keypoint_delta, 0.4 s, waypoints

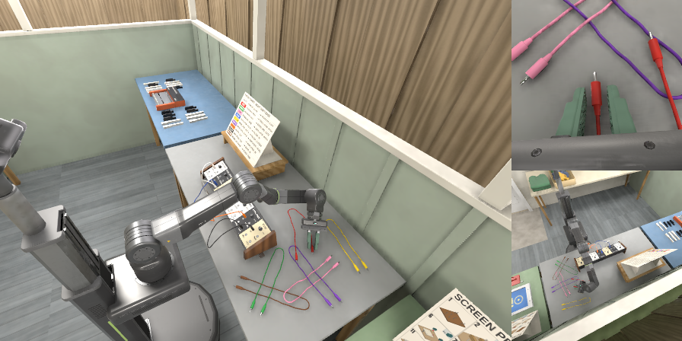R 283 996 642, -8 69 -72, -99 0 11, 21. Base. Camera 1012, 2 65 76, 100 -2 0

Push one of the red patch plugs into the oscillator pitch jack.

R500500500480499503521499498 B500500500
